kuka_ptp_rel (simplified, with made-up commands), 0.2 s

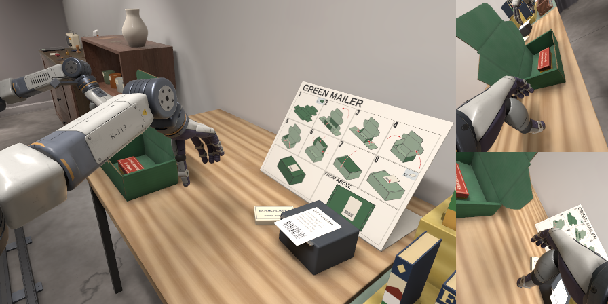R joints 26 68 -26 109 62 -59 -2, 544 -373 946, 12 -15 -98, 88 48 4, 87, tips 15 -4 124, 22 98 126, 4 98 125, -13 98 122, -28 98 106. L joints 33 39 -33 102 73 -73 -33, 519 147 890, 2 -7 -100, -36 93 -7, 70, tips 15 -4 125, 21 -89 126, 4 -90 125, -13 -90 122, -27 -89 109. Torso joints 714. Base. Camera 209 -900 1293, 56 70 -44, 78 -63 0

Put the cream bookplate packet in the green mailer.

R: PTP_REL {A1 4.77, A2 -3.51, A3 -1.60, A4 -10.14, A5 5.24, A6 0.42, A7 -15.01}
R: GRIP(86.9)
L: PTP_REL {A1 -0.03, A2 0.03, A3 0.02, A4 0.05, A5 0.01, A6 0.01, A7 0.01}
L: GRIP(69.7)
